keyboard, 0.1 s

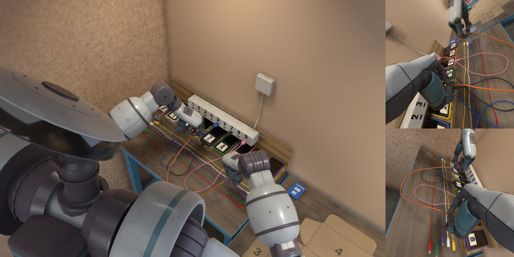R 144 1067 740, 7 100 1, -36 2 93, 0, tips 24 45 133, 27 70 136, 9 56 80. L -9 1050 966, 8 99 14, -96 4 27, 0, tips 24 -47 134, 28 -66 136, 9 -54 89. Base. Camera 1177, -1 72 69, 100 1 0

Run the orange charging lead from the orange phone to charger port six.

R> d3 f1 w5 q4 j1 L> d15 r1 e4
